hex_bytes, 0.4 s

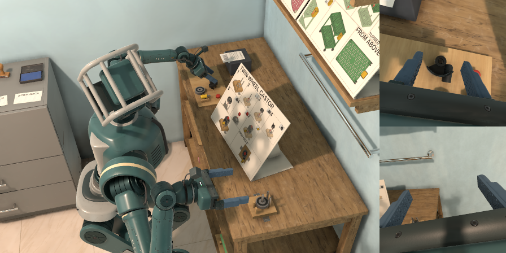R 75 1009 830, 95 17 26, 29 -13 -95, 110. L 38 1360 1804, 66 74 14, 19 1 -98, 65. Base. Camera 1436, -4 68 73, 100 5 0

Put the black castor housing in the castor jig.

8008008008008008000006F280491380080080068D800800800
